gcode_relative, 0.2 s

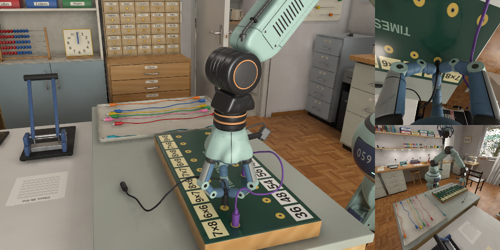R 552 108 72, 1 0 -100, 25 97 0, 8, tips 0 -11 131, 12 5 132, -12 5 132. Base. Camera 765 611 436, -24 -90 -37, -97 26 0

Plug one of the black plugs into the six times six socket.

G91 G1 X0.0 Y0.0 Z0.0 A0.0 B0.0 C0.0 S0.3
